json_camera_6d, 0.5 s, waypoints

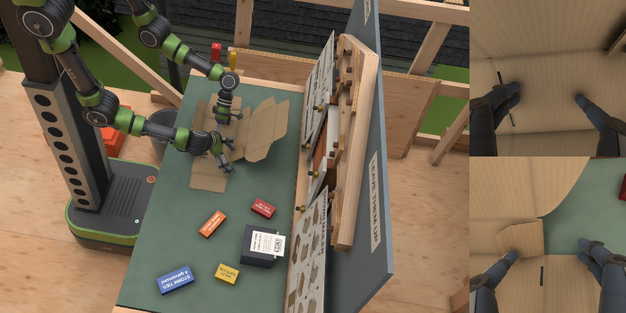R -16 10 1762, 52 52 68, -4 81 -59, 92, tips 0 -56 145, 12 54 147, -12 54 147. L -56 -110 1871, -6 59 81, -32 75 -58, 85, tips 0 51 145, 12 -51 147, -12 -51 147. Base. Camera 1472, 6 -60 -80
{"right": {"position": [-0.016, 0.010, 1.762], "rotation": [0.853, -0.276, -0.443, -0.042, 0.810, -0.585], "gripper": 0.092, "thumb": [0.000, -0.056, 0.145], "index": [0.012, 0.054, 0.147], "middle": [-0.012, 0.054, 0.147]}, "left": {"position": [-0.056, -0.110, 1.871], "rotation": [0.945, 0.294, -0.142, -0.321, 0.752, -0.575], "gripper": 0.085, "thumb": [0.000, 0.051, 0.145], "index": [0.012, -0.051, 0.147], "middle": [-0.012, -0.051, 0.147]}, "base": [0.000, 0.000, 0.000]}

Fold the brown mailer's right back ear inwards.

{"right": {"position": [-0.042, 0.012, 1.697], "rotation": [0.855, -0.270, -0.443, -0.046, 0.811, -0.583], "gripper": 0.085, "thumb": [0.000, -0.048, 0.145], "index": [0.012, 0.049, 0.146], "middle": [-0.012, 0.048, 0.147]}, "left": {"position": [-0.059, -0.106, 1.880], "rotation": [0.942, 0.304, -0.144, -0.330, 0.747, -0.577], "gripper": 0.070, "thumb": [0.000, 0.045, 0.147], "index": [0.012, -0.048, 0.147], "middle": [-0.012, -0.044, 0.147]}, "base": [0.000, 0.000, 0.000]}
